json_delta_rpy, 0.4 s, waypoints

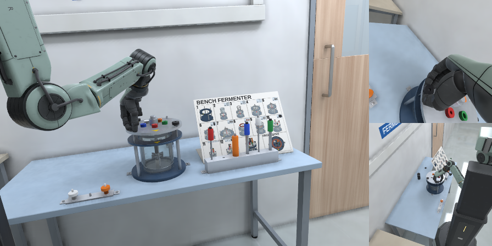R 282 374 221, -1 0 -100, -36 93 0, 26, tips 19 33 149, 31 79 150, 8 77 150, -14 48 80. Base. Camera 321 -535 439, 17 95 -24, 98 -20 -8

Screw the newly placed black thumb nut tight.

{"arm": {"position": {"x": 0.0, "y": 0.5, "z": -0.9}, "rotation": {"roll": -0.1, "pitch": -0.1, "yaw": 0.0}, "grip": 0.18, "thumb": {"thumb_x": -0.1, "thumb_y": 2.5, "thumb_z": -1.0}, "index": {"index_x": 0.1, "index_y": -5.9, "index_z": -0.8}, "middle": {"middle_x": 0.1, "middle_y": -3.6, "middle_z": -0.5}, "ring": {"ring_x": 0.0, "ring_y": 0.0, "ring_z": 0.1}}}
